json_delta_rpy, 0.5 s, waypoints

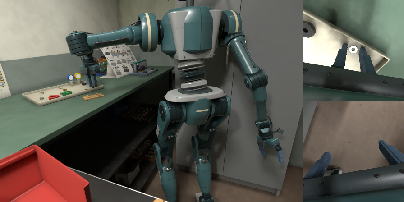R -156 -444 494, -27 -21 -94, -96 -5 29, 110. L 233 534 923, 0 0 -100, -57 -82 0, 27. Base. Camera -870 368 1181, 93 -16 -34, -19 -98 -5

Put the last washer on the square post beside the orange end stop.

{"right": {"position": {"x": 0.0, "y": 0.1, "z": 0.1}}, "left": {"grip": 0.11}, "base": {"forward": -0.1, "left": -0.1, "turn_left": 0.0}}
